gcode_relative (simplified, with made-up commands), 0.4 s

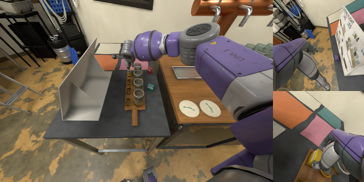R 689 -164 915, 0 0 -100, 95 -33 0, 21, tips 15 21 124, 15 70 125, 6 44 66, -12 87 118. L 450 300 1183, 0 0 -100, -100 0 0, 96, tips 15 12 123, 21 -106 124, 4 -106 125, -13 -107 122. Base. Head -20 50. Camera 153 -26 1326, 61 -22 -77, -34 -94 0

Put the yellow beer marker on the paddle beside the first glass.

T1 G91 G1 X-0.1 Y0.1 Z1.3 A0.0 B0.0 C0.0 S6.0
